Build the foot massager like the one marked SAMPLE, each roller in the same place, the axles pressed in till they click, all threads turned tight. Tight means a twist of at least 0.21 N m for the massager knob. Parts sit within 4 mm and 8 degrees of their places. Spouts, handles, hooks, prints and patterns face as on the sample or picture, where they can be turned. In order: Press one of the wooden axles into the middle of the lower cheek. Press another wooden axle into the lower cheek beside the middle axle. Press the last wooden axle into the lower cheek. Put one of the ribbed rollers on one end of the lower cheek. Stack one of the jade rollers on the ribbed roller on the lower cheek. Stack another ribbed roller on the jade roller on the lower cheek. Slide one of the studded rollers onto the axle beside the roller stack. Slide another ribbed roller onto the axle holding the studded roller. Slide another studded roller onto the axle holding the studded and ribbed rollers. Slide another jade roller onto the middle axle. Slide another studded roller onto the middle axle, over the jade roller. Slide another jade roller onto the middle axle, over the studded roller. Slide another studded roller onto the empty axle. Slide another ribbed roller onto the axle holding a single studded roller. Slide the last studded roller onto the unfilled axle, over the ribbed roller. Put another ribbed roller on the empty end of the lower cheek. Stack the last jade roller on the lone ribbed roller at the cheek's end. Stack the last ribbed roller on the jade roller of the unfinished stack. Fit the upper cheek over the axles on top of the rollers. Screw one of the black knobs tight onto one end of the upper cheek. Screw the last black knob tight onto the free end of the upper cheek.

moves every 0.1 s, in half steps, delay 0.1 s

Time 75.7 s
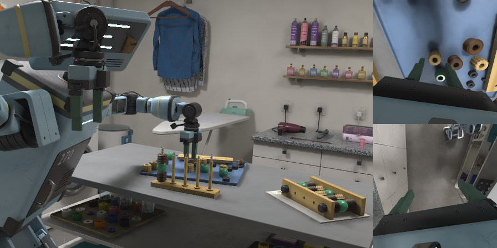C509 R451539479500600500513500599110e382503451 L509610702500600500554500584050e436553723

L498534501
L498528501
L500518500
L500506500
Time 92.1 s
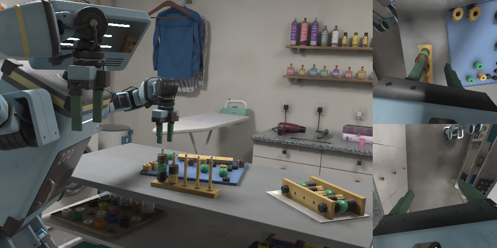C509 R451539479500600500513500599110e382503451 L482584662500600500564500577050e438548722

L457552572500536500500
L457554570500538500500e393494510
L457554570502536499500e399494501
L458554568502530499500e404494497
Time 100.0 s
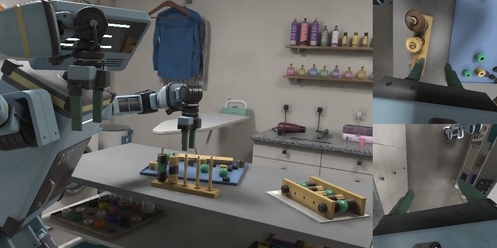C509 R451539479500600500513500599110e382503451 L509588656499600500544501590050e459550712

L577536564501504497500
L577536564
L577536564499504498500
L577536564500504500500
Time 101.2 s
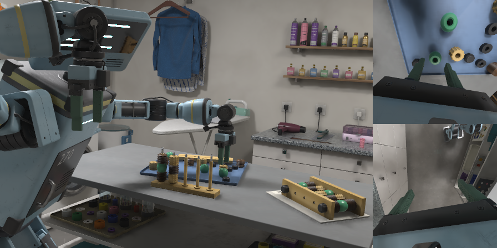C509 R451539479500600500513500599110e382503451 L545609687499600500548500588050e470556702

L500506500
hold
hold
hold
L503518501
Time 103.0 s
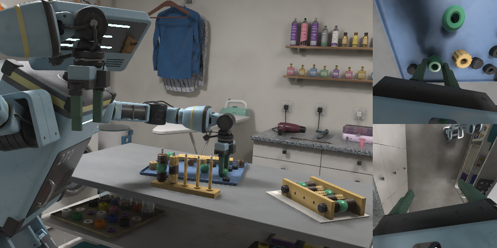C509 R451539479500600500513500599110e382503451 L546618687500600500548500588039e470560701

L489454487
L472438467
L456432447500498500500
L445436432e481478519
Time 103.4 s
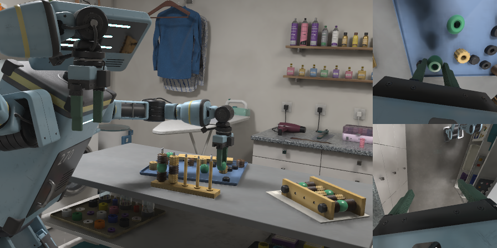C509 R451539479500600500513500599110e382503451 L542607683500600500548500588039e469557703

L438440426498496501500e484478516
L437442422499496503500e491478510
L437444422499496503500
L435444423501496502500
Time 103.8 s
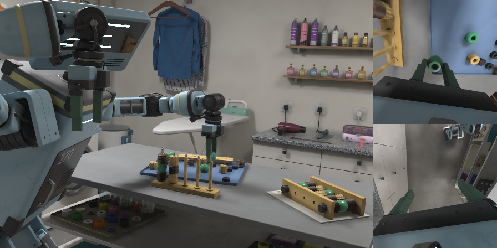C509 R451539479499600500513500599110e382503451 L529594667500600500546500589039e465552707

L435444423501496502500
L437444422498496501500
L438446424
L440448426499498503500e521474480
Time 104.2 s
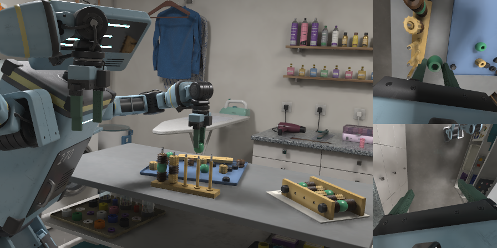C509 R451539479499600500513500599110e382503451 L516583650501600500543499590039e466549706

L450460437501498502500e520464478
L463478454e512468485
L477496472
L492508488
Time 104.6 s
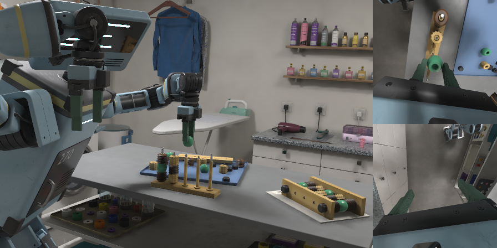C509 R451539479500600500513500599110e382503451 L506576638500600501542499591039e470543702

L499516498
L501514502
L500510500
L500506500
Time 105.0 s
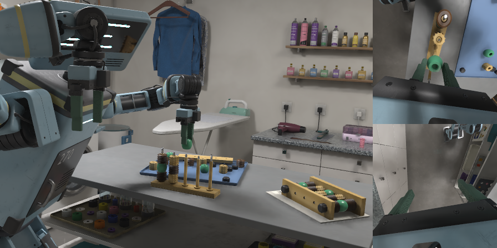C509 R451539479499600500513500599110e382503451 L506578638500600500542500591039e470544702

L500504500
hold
hold
hold
L500514500
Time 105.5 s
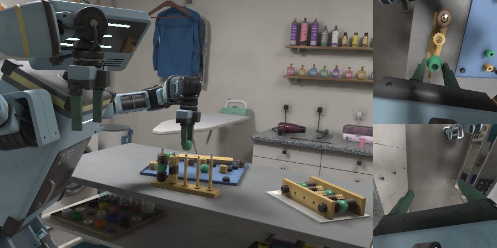C509 R451539479500600500513500599110e382503451 L506579638500600500542500591039e470544702

L501528502
L501534502
L500536500
L499542498
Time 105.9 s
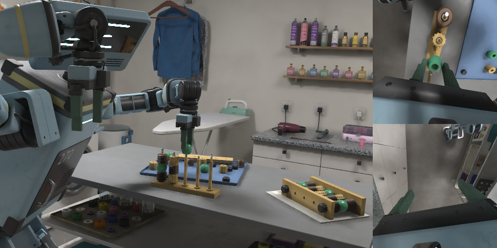C509 R451539479500600500513500599110e382503451 L506585638500600500542500591039e469547703

L500548500
L500558500
L501566502
L500568500
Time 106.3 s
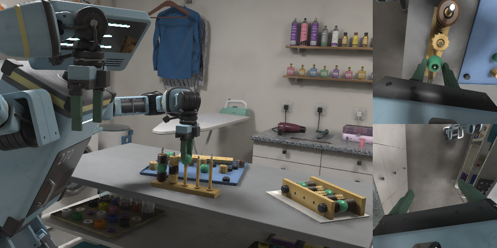C509 R451539479500600500513500599110e382503451 L506594638500600500542500591039e468551704

L500562500e495518504
L500544500e497510503
L500528500
L500514500
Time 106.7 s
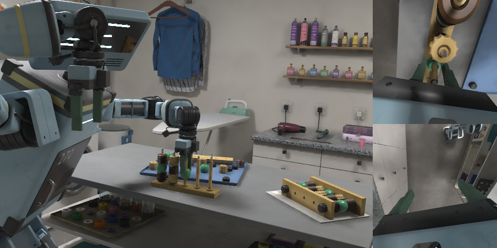C509 R451539479499600500513500599110e382503451 L506608638500600500542500591039e468556704

hold
hold
hold
L500498500500500500511
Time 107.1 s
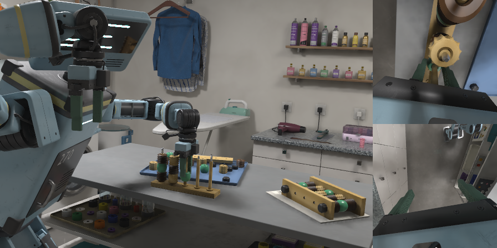C509 R451539479500600500513500599110e382503451 L506609638500600500542500591039e468556704

hold
L500500500
hold
L500490500
L500472500
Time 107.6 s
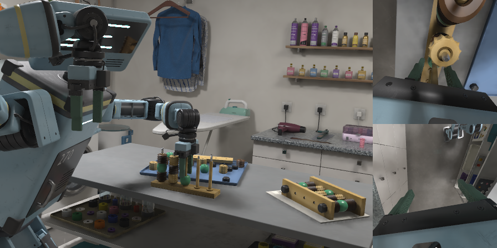C509 R451539479500600500513500599110e382503451 L506609638500600500542500591050e468556704

L500446500
L499422503
L493410511
L485414524
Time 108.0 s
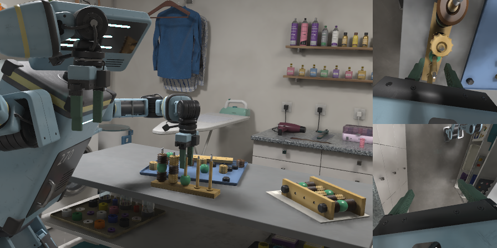C509 R451539479500600500513500599110e382503451 L506598638500600500542500591050e468552704

L476438546e466474529
L465474569e439486549
L455502583
L451520591
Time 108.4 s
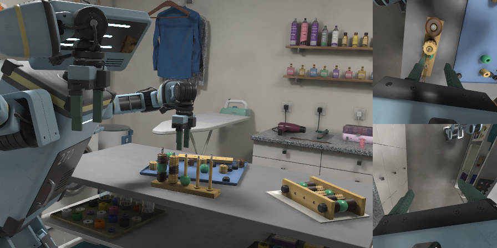C509 R451539479500600500513500599110e382503451 L499585650500600500542500591050e455547714

L450528594
L450534594
L449534592
L449536592
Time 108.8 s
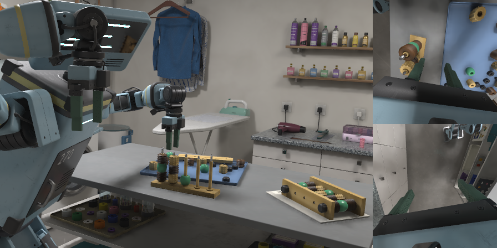C509 R451539479500600500513500599110e382503451 L490591667500600500542500591050e438549722

L451536591
L451536591e390498513
L451536591500500500500
L454538588
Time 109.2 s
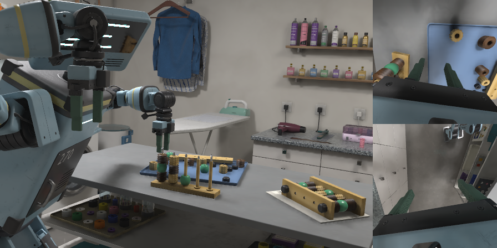C509 R451539479500600500513500599110e381503451 L479598687500600500543500591050e414548727

L460536573
L472530552
L485524531
L496520512
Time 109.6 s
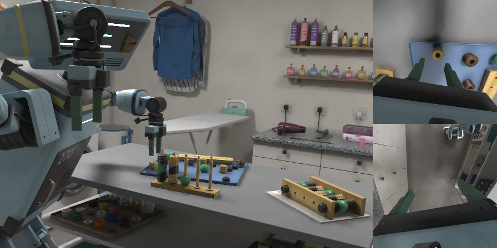C509 R451539479500600500513500599110e382503451 L470606702500600500542500591050e397547726

L499516503
L500510500
L500506500
hold
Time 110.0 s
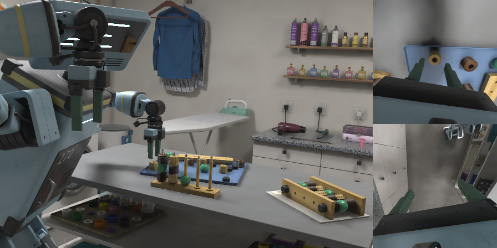C509 R451539479500600500513500599110e382503451 L469609704500600500543500590050e396546726

hold
hold
L499510498
L499522498
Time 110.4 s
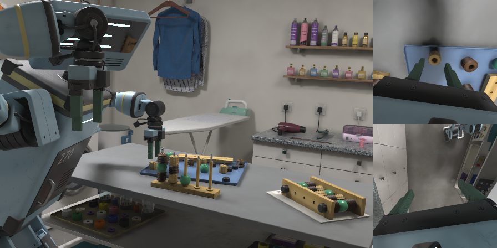C509 R451539479500600500513500599110e381503451 L469610704500600500542500591050e396546726

L499530498
L500534500
L500530500
L500522500
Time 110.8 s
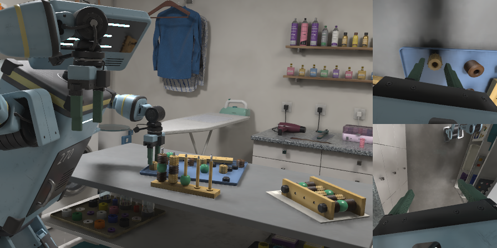C509 R451539479500600500513500599110e381503451 L469616704500600500543500591050e397546726

Le500508500
hold
hold
hold
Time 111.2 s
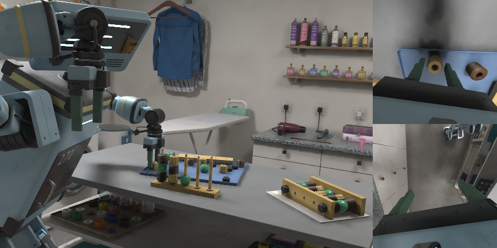C509 R451539479500600500513500599110e382503451 L469618704500600500543500591050e398547726

L500500500500500500475
hold
hold
hold
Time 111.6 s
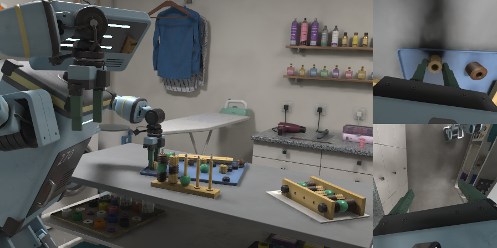C509 R451539479500600500513500599110e382503451 L469618704500600500543500591037e398547726

L500498500
L501484497
L504466492
L514450474
L525440451
